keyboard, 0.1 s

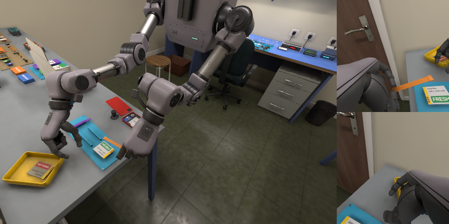R -290 465 304, 38 90 -18, -54 6 -84, 21, tips 15 22 124, 23 71 126, 5 43 74, -11 40 66, -27 38 60. L -98 430 282, -35 93 10, 28 0 96, 1, tips 15 -35 109, 22 -56 109, 5 -46 62, -12 -43 56, -28 -41 51. Base. Camera 521, 5 67 74, 100 -8 0

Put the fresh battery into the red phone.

R> x1 L> x1 B -14 26 -1.5
